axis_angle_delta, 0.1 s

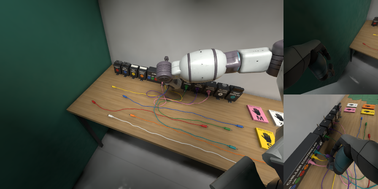R 628 -479 108, 58 -10 -81, -57 -76 -31, 0, tips 25 43 133, 27 70 136, 9 56 78. L 538 417 440, -14 -17 -98, -97 -19 17, 6, tips 24 -39 133, 26 -78 135, 9 -54 93. Base. Head -27 47. Camera 181 -36 655, 61 -31 -73, -45 -89 0

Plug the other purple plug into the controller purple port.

right position: -1.4 -2.6 -3.8; rotation: 0.41 -0.03 -0.91 6.1; thumb: 0.1 0.8 -0.3; index: 0.1 -0.6 -0.4; middle: 0.0 0.0 0.0
left position: 0.0 0.0 0.0; rotation: 0.91 0.40 -0.05 0.1; gripper: 0.6; thumb: 0.0 0.0 0.0; index: 0.0 0.1 0.0; middle: 0.0 0.0 0.0
base: 0.0 0.0 0.0
